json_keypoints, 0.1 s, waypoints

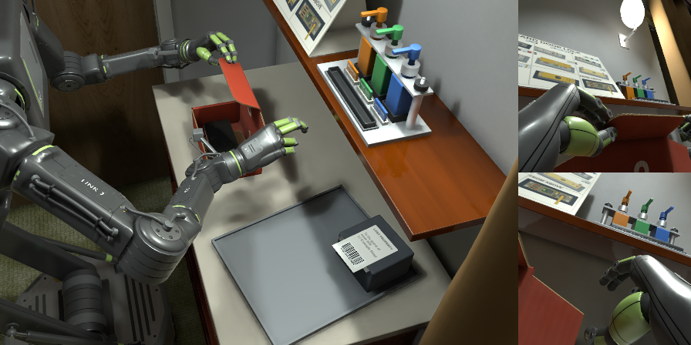R 594 -126 984, 84 31 -45, 51 -14 85, 60, tips 15 9 124, 23 85 125, 6 84 125, -10 40 66, -22 39 59. L 522 147 1017, 40 -90 -19, -42 0 -91, 0, tips 20 -44 123, 25 -58 126, 7 -57 126, -10 -43 56, -22 -42 51. Base. Camera 262 -930 1781, 21 66 -72, 96 -29 1
{"right": {"points": [493.7, -163.1, 1037.5, 574.0, -120.7, 949.5, 614.5, -131.5, 1017.5], "thumb": [15.2, 9.4, 124.3], "index": [23.3, 84.5, 125.5], "middle": [6.4, 84.1, 125.2], "ring": [-9.9, 40.4, 65.9], "little": [-21.6, 39.2, 59.4]}, "left": {"points": [474.0, 254.5, 1039.1, 517.7, 146.8, 1007.8, 526.1, 146.8, 1025.9], "thumb": [20.2, -44.3, 123.3], "index": [24.9, -58.4, 126.3], "middle": [6.6, -56.9, 125.6], "ring": [-10.1, -42.9, 56.0], "little": [-21.8, -41.5, 50.7]}, "base": [0.0, 0.0, 0.000]}

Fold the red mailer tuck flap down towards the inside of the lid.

{"right": {"points": [493.1, -163.3, 1037.8, 573.2, -120.8, 949.6, 613.9, -131.6, 1017.7], "index": [23.3, 84.7, 125.5], "middle": [6.3, 84.3, 125.2], "ring": [-9.7, 40.4, 66.6], "little": [-21.5, 39.3, 59.4]}, "left": {"points": [478.9, 254.3, 1045.9, 517.8, 145.6, 1011.1, 529.0, 145.5, 1031.5], "thumb": [19.2, -41.3, 123.3], "index": [23.9, -61.3, 126.3], "middle": [6.6, -62.9, 126.7], "ring": [-10.2, -43.1, 55.8], "little": [-21.4, -41.5, 50.7]}, "base": [-0.5, 0.8, 0.000]}
